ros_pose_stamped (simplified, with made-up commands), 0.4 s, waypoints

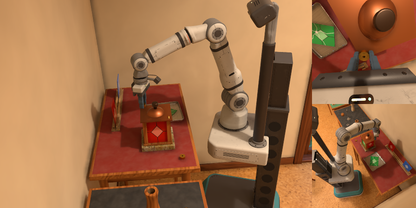R 478 256 188, 1 0 -100, 1 100 0, 26. Base. Camera -48 1533 997, 29 -81 -51, -95 -30 -6
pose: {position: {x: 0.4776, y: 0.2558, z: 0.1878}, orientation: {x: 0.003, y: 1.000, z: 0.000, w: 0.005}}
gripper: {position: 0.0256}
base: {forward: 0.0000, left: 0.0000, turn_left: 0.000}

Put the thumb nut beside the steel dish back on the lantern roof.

pose: {position: {x: 0.4769, y: 0.2564, z: 0.1862}, orientation: {x: 0.468, y: 0.884, z: 0.004, w: 0.004}}
gripper: {position: 0.0198}
base: {forward: 0.0004, left: -0.0001, turn_left: -0.001}
